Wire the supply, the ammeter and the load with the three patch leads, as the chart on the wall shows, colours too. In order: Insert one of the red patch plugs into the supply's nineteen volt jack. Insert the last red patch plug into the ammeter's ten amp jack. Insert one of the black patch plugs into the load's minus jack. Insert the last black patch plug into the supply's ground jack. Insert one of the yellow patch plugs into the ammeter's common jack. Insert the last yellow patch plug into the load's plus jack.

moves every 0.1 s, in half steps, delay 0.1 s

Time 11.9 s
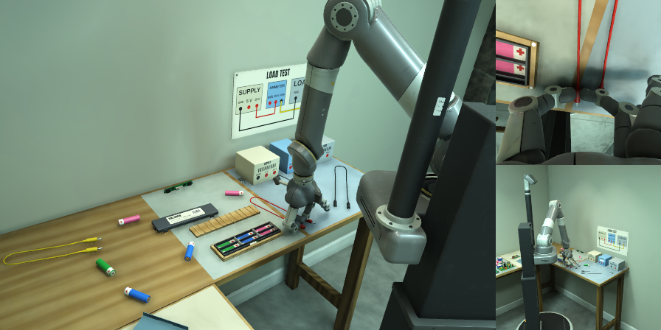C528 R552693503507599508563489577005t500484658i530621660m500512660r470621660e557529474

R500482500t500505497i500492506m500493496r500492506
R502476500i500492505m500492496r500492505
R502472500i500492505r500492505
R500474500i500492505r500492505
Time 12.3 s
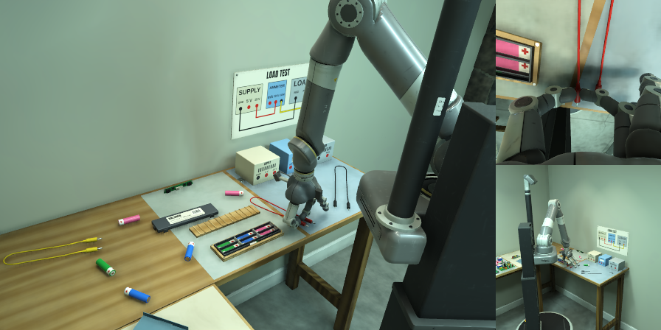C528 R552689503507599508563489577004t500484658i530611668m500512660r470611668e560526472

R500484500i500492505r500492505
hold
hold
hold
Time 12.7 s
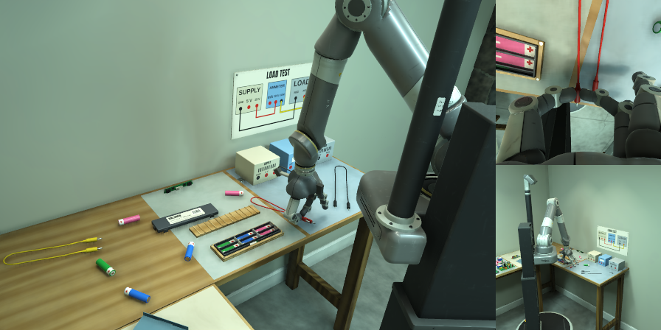C528 R552686503507599508563489577004t500484658i530601674m500512660r470601674e562523470

R501492504500488500500
R499482508500474500500t500504498m500494497
R499472510500462500500i500500499m500495497r500500499
R500464512500452500500i500502499m500495498r500502499
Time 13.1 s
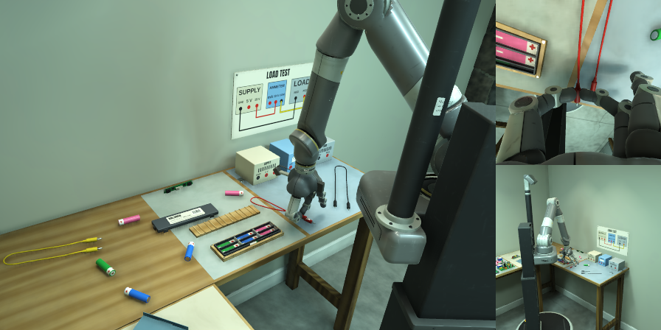C528 R552684504506599509556489582004t500484658i530600675m500512660r470600675e564522470

R498460514500448500500t500503498i500502498m500496498r500502498
R498460516500446498500i500503498r500503498
R500460516500444498500i500503498r500503498
R498458516500444500500t500502499i500505497r500505497
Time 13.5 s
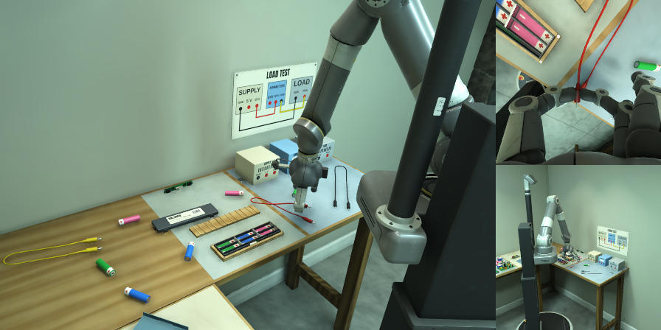C528 R552675507502599511519489598004t500484658i530601673m500512660r470601673e573515470

R498458516498446500500i500505497m500497498r500505497
R498462516498446500500i500505497r500504497
R499468520500444500500r500504498
R498474527500444500500
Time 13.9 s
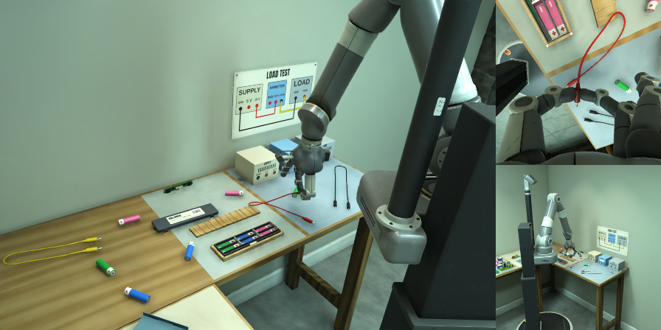C528 R551666511498599510476490597004t500484658i530606670m500512660r470606670e585509472

R497490537500446500500i500502499r500502499
R496508547502446500500r500501499
R495520551505444503500
R495524553505446507500i500501499
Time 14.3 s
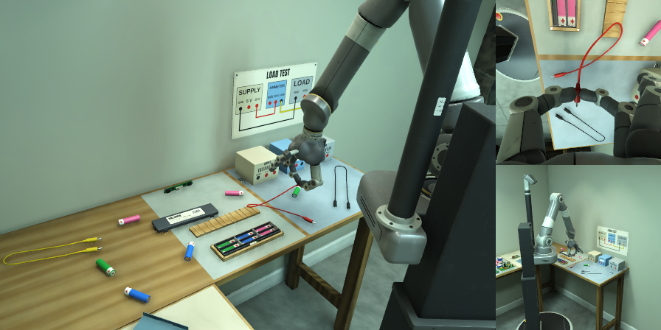C528 R550664519494599509438489577004t500484658i530609669m500512660r470609669e591509480

R498522555505446509500
R498522555506446511500
R496524555506446513500e553532577
R498524555506446513500e557538577
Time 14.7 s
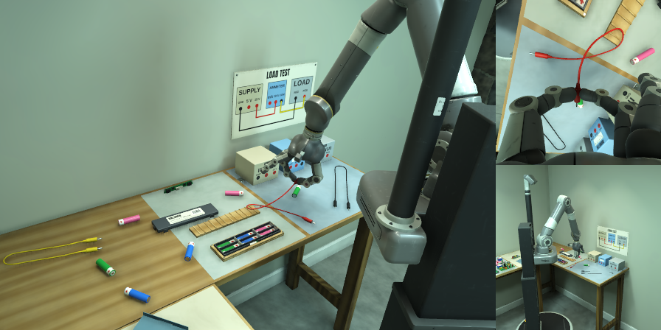C528 R549669531484598508412482544004t500484658i530610668m500512660r470610668e598515495

R496522555504446514500e565546578
R496524555500446514500e576556582
R498524557500446516500e584568583
R498524557498448516500e590580580
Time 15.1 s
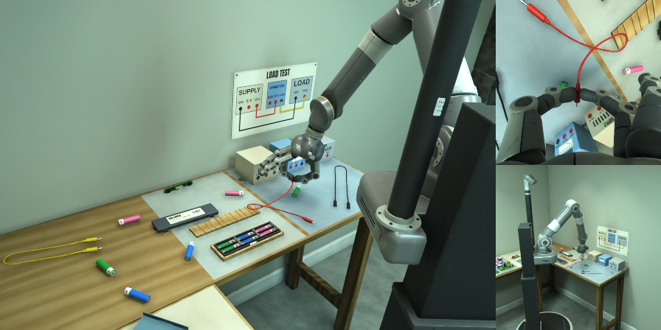C528 R548674542473596503404473509004t500484658i530610668m500512660r470610668e612525513

R498524555497448519500e593596576
R495524553493450523500
R497522549490456528500
R498520545486462530500
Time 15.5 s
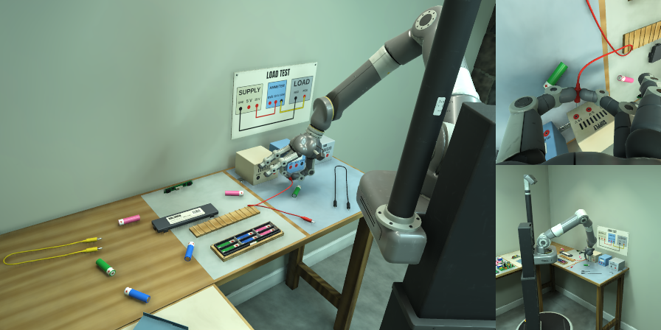C528 R547679555461591485415458468004t500484658i530610668m500512660r470610668e632546529

R497518537486470526500
R494518531487476520500
R488520528492486513500
R483520525497494506500
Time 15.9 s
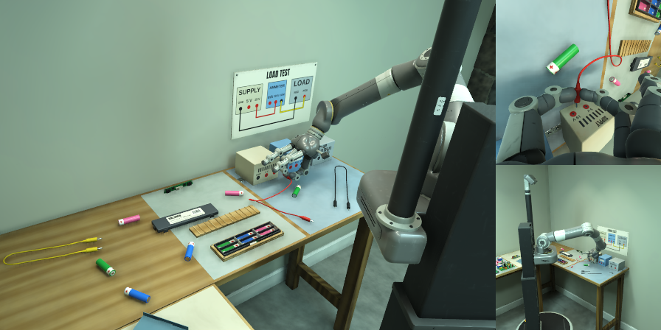C528 R546683564451579464435439454005t500484658i530610668m500512660r470610668e643570538

R488512514
hold
R500500500
hold
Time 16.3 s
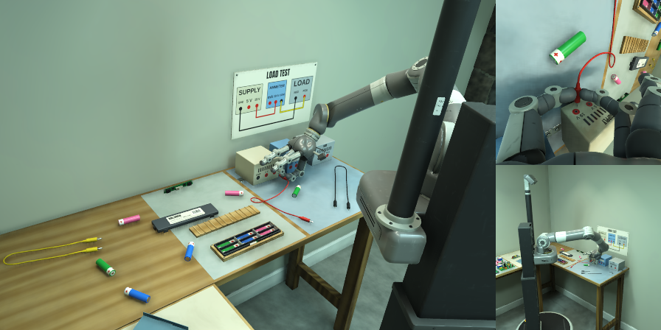C528 R544686567449577462438437454005t500484658i530610668m500512660r470610668e640577540

hold
hold
hold
R495502505
R489504510
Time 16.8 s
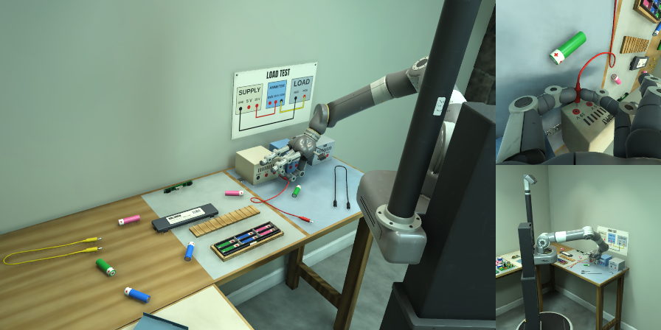C528 R544686567449577462438437454005t500484658i530610668m500512660r470610668e640577540

R489504510498498502500
R491502511
R493500509500500500500
R495500505
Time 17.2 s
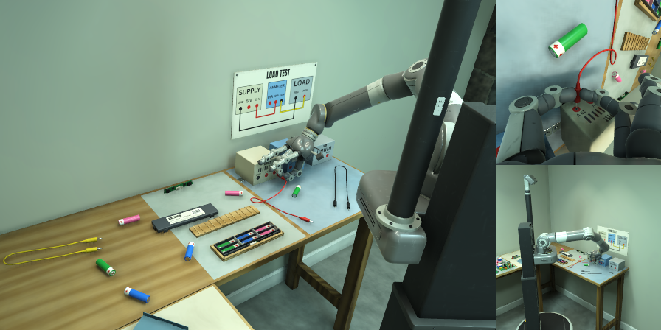C528 R542687569449577461439436454005t500484658i530610668m500512660r470610668e638579541

R494500503
R497500505
hold
hold
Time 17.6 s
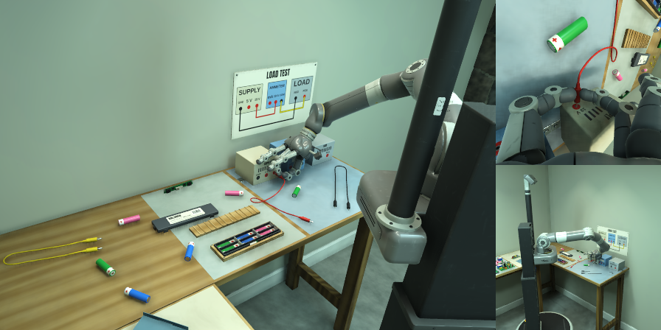C528 R540687570449577461439436453005t500484658i530610668m500512660r470610668e636580541

hold
hold
Rt500508495i500502499m500488494r500502499
Rt500516490i500500501m500476485r500500501
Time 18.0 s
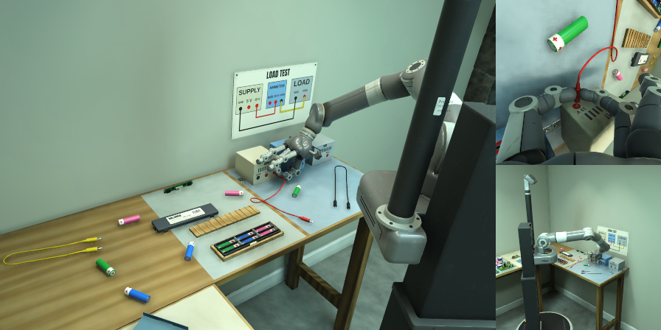C528 R540687571449577461439436453005t500484658i530610668m500512660r470610668e636580541

Rt500523483i500495503m500466473r500495503
Rt500525482i500492505m500465471r500492505
Rt500526481m500464470
R500500502t500526480i500492504r500492505
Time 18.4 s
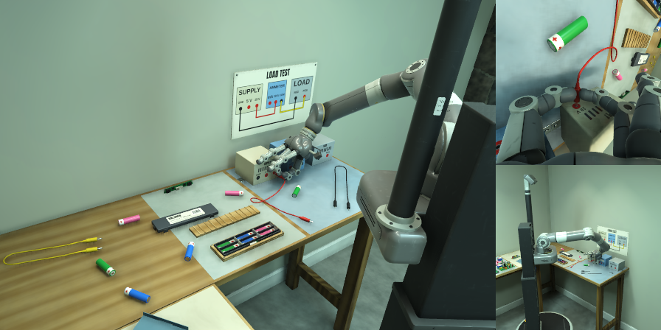C528 R540687571449577461439436453004t500485659i530606671m500511660r470608669e636580541

R499500504i500493504r500492505
R495500507i500493503r500492505
R493500509i500494503
R491500511
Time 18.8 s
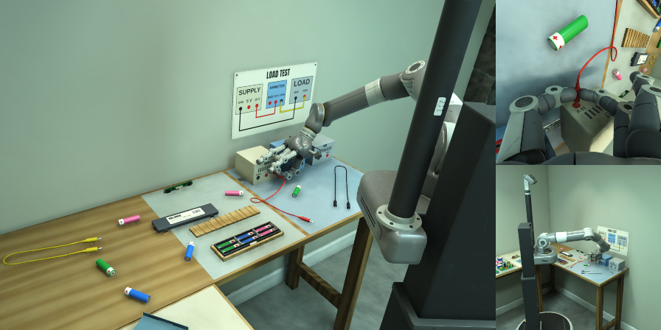C528 R540687571449577461439436453003t500485659i530599675m500511660r470608670e636580541

R492500513
R490500514r500493504
R490500514502500498500
R490500516
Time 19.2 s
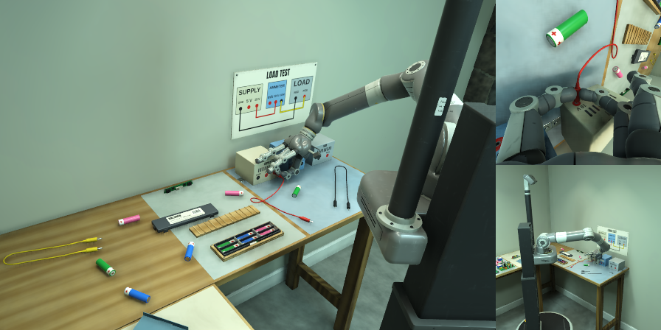C528 R540687572448577463439436454003t500485659i530595676m500511661r470608670e636581541

R490500518500498500500
R488500518502500502500
R490500518
R492500513500496498500
